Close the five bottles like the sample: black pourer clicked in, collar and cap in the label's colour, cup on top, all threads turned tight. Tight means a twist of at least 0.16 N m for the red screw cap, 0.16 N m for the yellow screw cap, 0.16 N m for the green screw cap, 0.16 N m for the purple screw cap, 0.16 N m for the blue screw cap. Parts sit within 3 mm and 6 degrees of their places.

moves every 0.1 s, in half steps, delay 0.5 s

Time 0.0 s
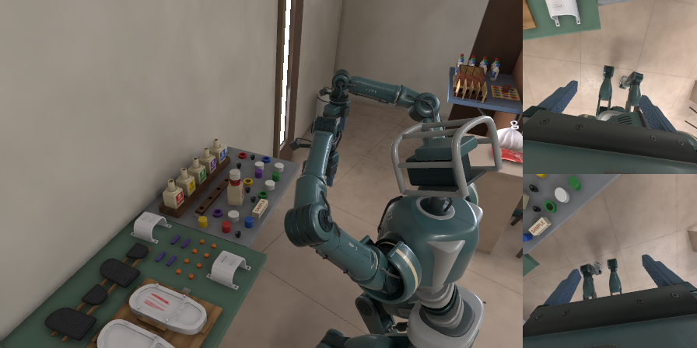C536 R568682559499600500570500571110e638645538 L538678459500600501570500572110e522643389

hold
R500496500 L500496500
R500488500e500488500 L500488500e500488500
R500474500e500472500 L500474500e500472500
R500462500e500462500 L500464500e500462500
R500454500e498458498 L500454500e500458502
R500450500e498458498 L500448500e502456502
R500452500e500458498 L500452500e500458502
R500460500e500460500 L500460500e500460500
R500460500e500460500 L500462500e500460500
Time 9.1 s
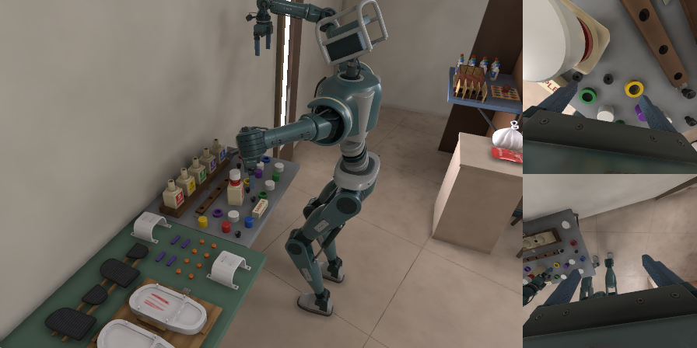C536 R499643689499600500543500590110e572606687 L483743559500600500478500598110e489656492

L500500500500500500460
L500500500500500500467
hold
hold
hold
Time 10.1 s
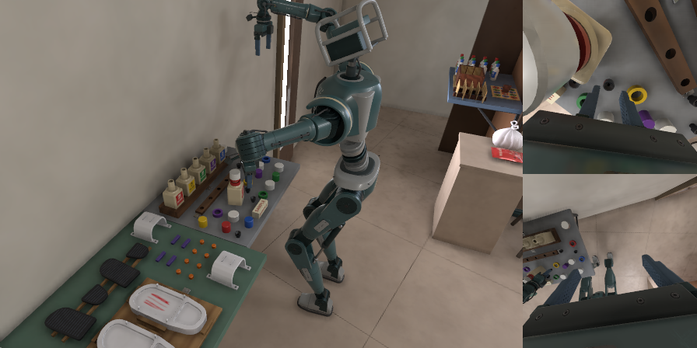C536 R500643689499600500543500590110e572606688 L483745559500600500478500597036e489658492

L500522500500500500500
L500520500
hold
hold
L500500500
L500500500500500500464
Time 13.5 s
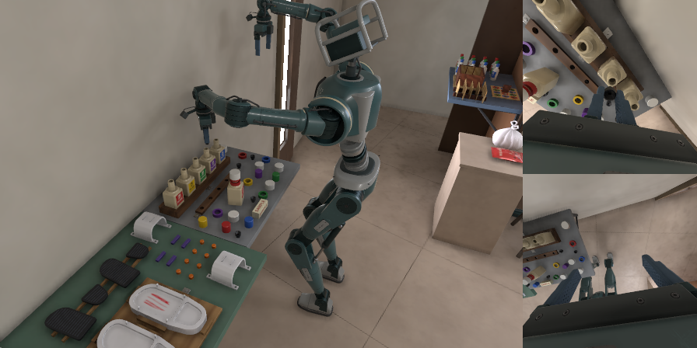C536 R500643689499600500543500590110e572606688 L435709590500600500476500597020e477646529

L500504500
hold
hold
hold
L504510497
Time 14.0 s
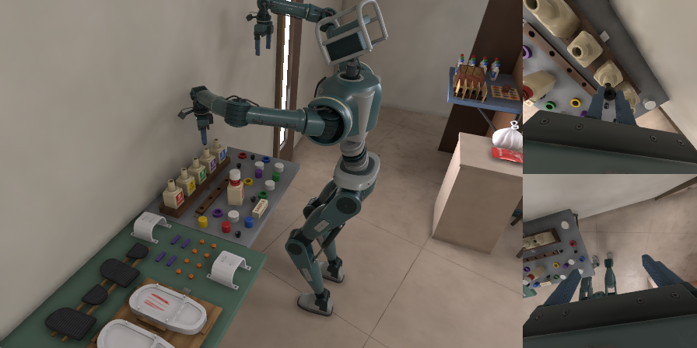C536 R500643689499600500543500590110e572606688 L434711590500600500476500597020e477647529

L505518495500500502500
L505522495
L502522498
L500522500
L500522500
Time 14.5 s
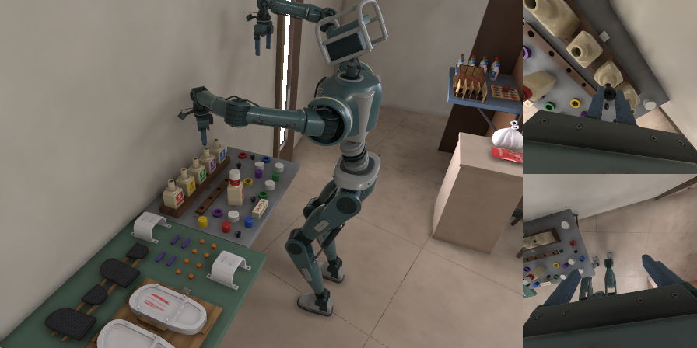C536 R500643689499600500543500590110e572606688 L435712590500600500476500597020e477647529

L500522500
L500522500
L500528500
L500534500
L500536498
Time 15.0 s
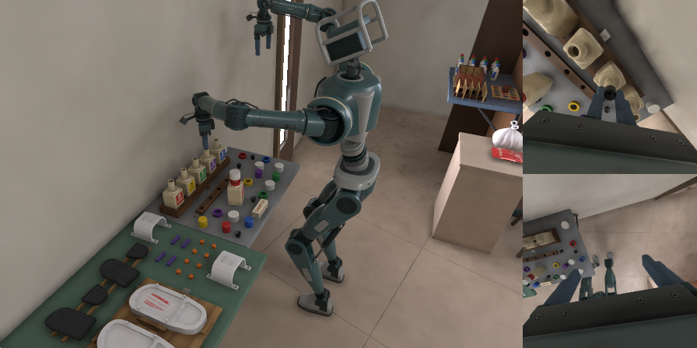C536 R500643689499600500543500590110e572606688 L435718590499600500476499597020e476650528

L500534498
hold
hold
L500520498
L500508498500500498514
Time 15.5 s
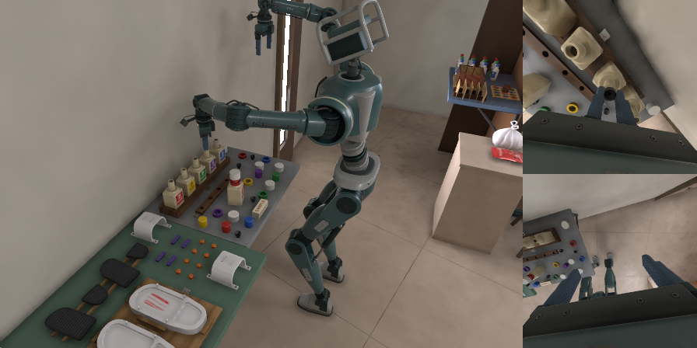C536 R500642689499600500543501590110e572606688 L435719590498600501476499597020e476651528

L500504498
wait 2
L500496502
L498486502
L502476502
L517476506
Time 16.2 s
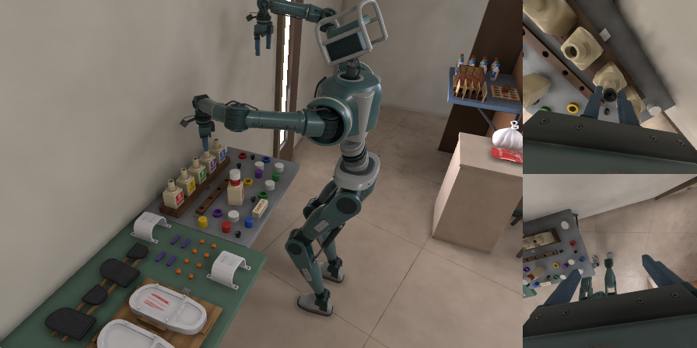C536 R499643689499600500543500590110e572606688 L435720590499600500476499597034e476651528

L534488511
L554510520
L572532532e500498502
L587548543
L596556556
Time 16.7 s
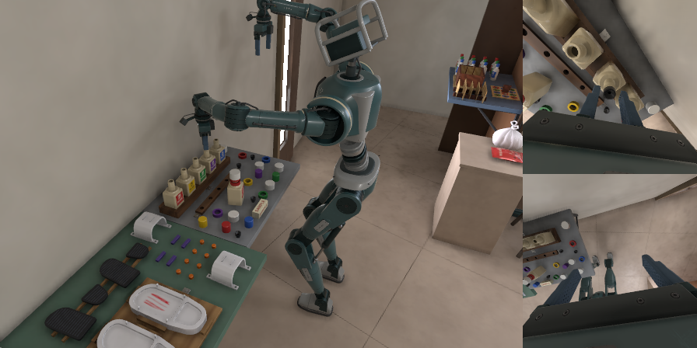C536 R499642689499600500543500590110e572606688 L436716590499600501476499597034e477649527

L594562563
L591564569
L588562572
L583560568e504528580
Re500500498 L574554562e509524573
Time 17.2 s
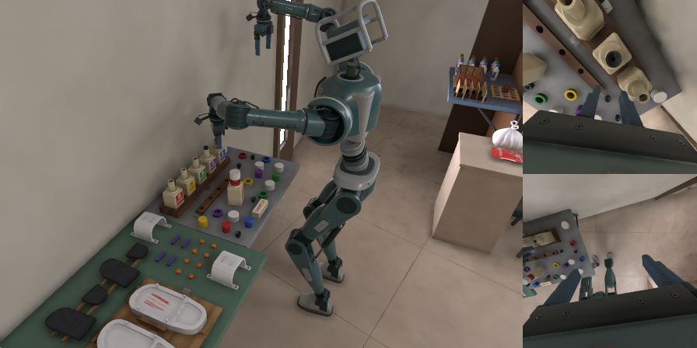C536 R500642689499600500543500590110e572606688 L454723598498600500476499597034e476650530

L558542550
L540530534
L523516521
L512510510
L503508504
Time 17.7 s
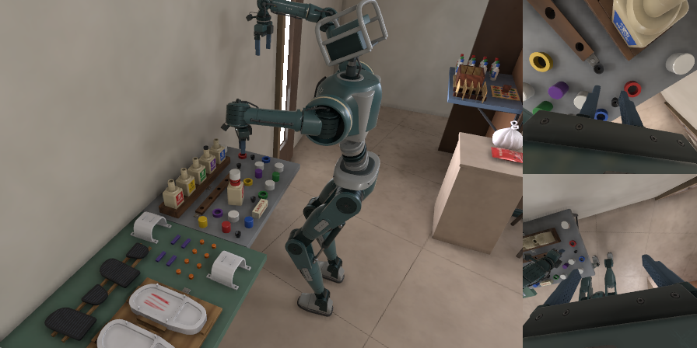C536 R499642689499600500543500590110e572606688 L478739617498600500476500597034e477657550

hold
hold
hold
L498514500
L498530500500500498500
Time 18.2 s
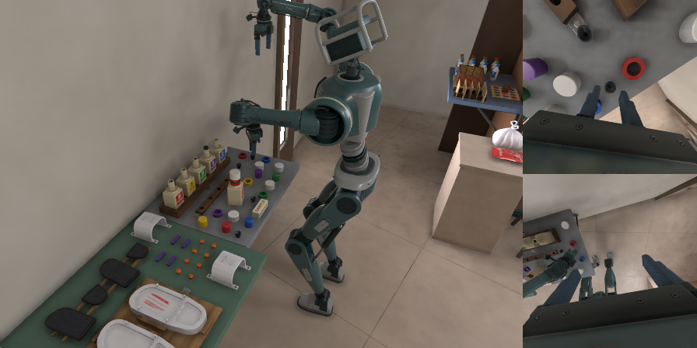C536 R500642689499600500543500590110e572606688 L486746624498600500476499597034e478660556

L498530498
L498522498
L500512500
hold
hold
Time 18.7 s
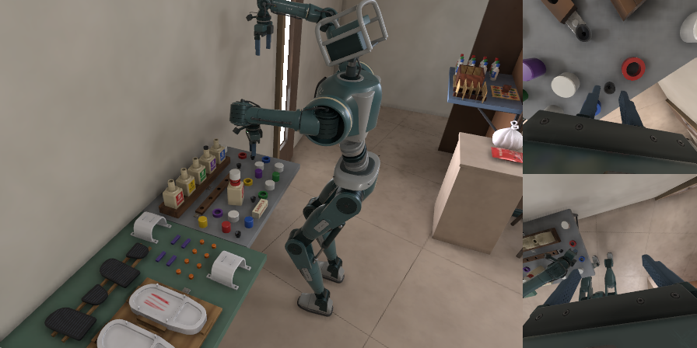C536 R500642689499600500543500590110e572606688 L486748624499600500476499597034e479663556

L500498500500500500466
hold
hold
hold
hold
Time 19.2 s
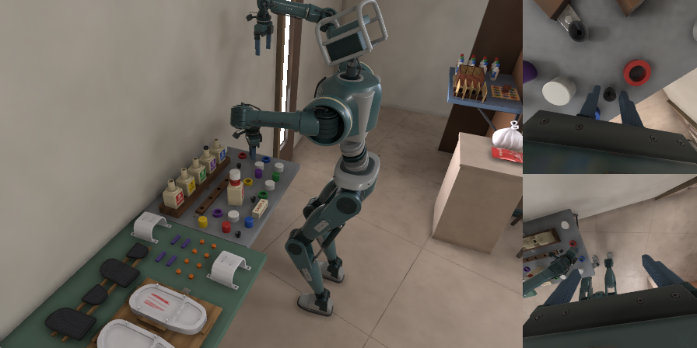C536 R500643689499600500543500590110e572606688 L486752624499600500476500597034e479664557

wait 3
L500490500
L496476499
L483456494
L468440489
L445426482
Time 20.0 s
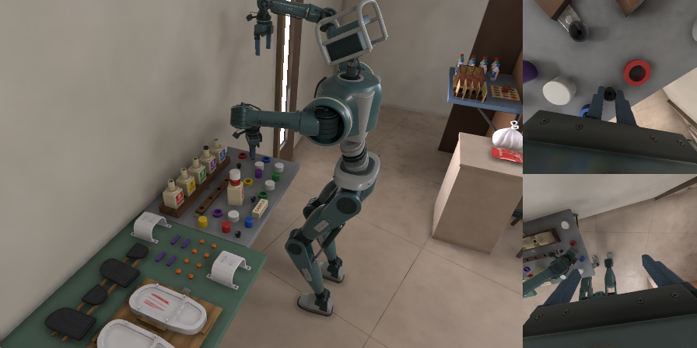C536 R500643689499600500543500590110e572606688 L486752624499600500476500597020e479664557

L425418475
L415416470
L415416470
L415416472
L415420472
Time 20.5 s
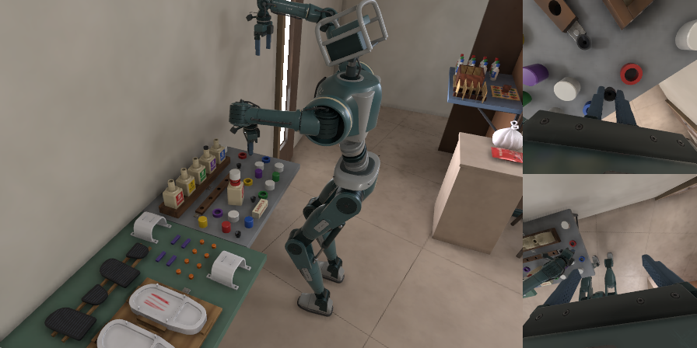C536 R500643689499600500543500590110e572606688 L478739622499600500476499597020e477657551

L423438475
L434458480
L451476485
L470492490
L485504494
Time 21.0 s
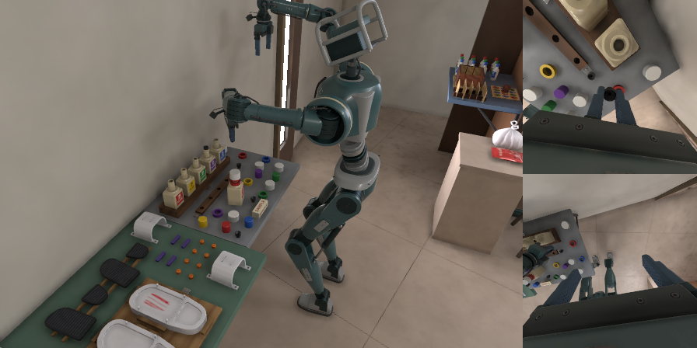C536 R500643689499600500543500590110e572606688 L458718615500600501476499597020e477648543

L496510499
L498510500
L500506500
L500504500
hold
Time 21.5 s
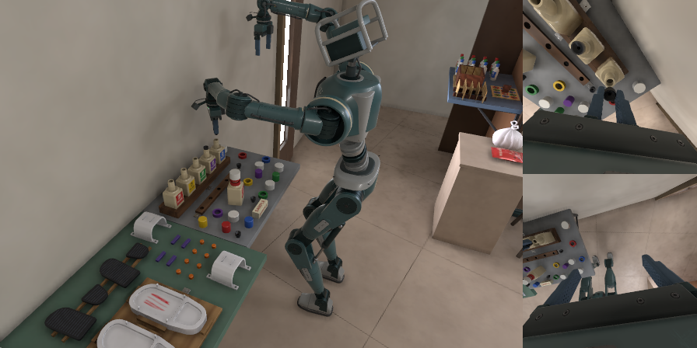C536 R500643689499600500543500590110e572606688 L444710610500600501476499597020e477647543

L500502500
hold
hold
hold
L502510502
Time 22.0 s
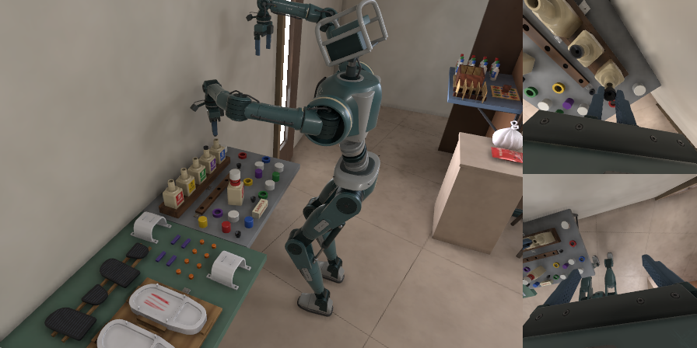C536 R500643689499600500543500590110e572606688 L444711610500600500476500597020e477648543

L502520502e501500504
L502522500e499504504
L502520500e498506502
L500522500e498510502
L500522500
L500520500
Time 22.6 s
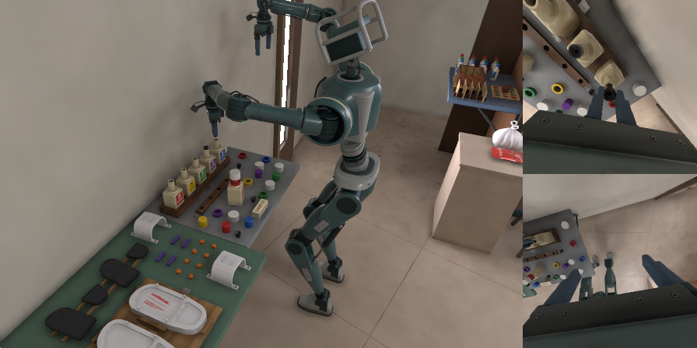C536 R500643689499600500543500590110e572606688 L444714610500600500476500597020e477649543

L500520500
L500526500
L500532500
L500534500
hold
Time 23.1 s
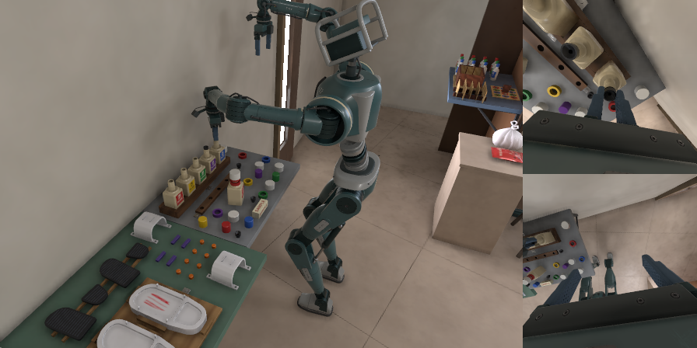C536 R500642689499600500543500590110e572606688 L444719610499600501476499597020e476651543

hold
L500518500
L500506500498500498514
L500504500
L500500500
hold
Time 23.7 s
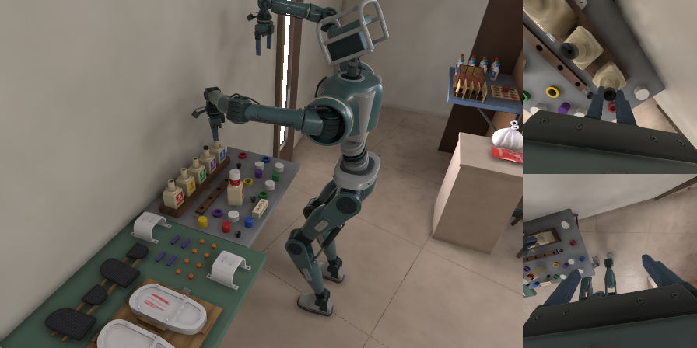C536 R500642689499600500543500590110e572606688 L444719610499600501476499597020e476651544

L500496500
L500488500
L502476500
L518474501500494500500
L539484502500486500500
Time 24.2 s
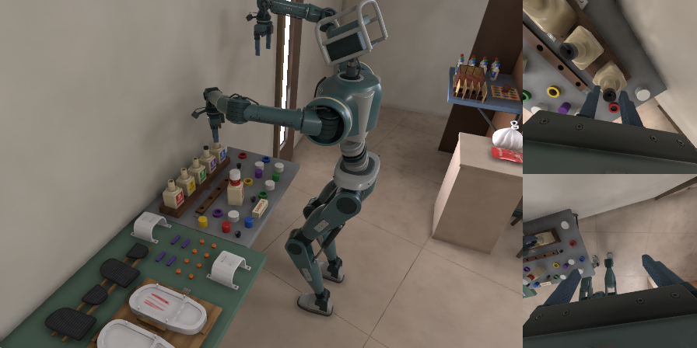C536 R500642689499600500543500590110e572606688 L444719610500600500476500597034e476651544

L558514497500478500500
L571548491500470500500
L575580485500464500500
L570600479500462500500e496530486
L554600480500472500500e497532494
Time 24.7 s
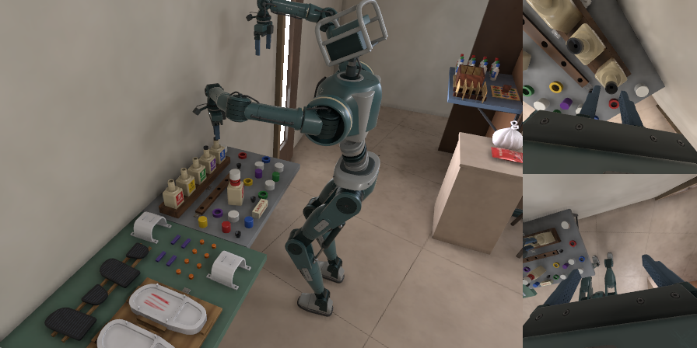C536 R500642689499600500543500590110e572606688 L450715610499600500469500595034e477648542

L538586484500484500500
L525562490500492500500
L513536494500496500500
L506518497
L500510498
